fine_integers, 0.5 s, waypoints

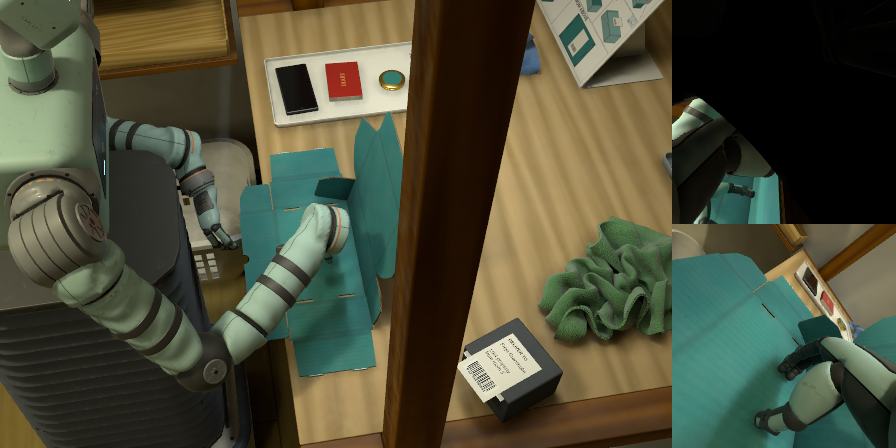R 434 -33 815, 10 -1 -100, 15 99 1, 49, tips 12 8 105, 18 69 105, 3 70 105. L 252 11 799, 45 -24 -86, -2 96 -28, 0, tips 12 -46 102, 21 -39 101, 3 -44 106. Base. Camera 309 -953 2082, 9 60 -79, 99 -17 -1
43356,-3314,81517,2346,30351,-13,4858,1202,816,10470,1784,6913,10500,318,6955,10496,25178,1124,79860,-1138,26594,-3702,0,1220,-4559,10221,2079,-3914,10074,307,-4418,10575,0,0,0

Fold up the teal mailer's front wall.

43329,-3424,80692,2306,30353,86,4771,1355,964,10516,1893,7146,10593,320,6972,10499,25407,1107,79842,-1142,26610,-3698,5,720,-3960,10423,2179,-4015,10175,334,-4376,10545,-13,-1,-2
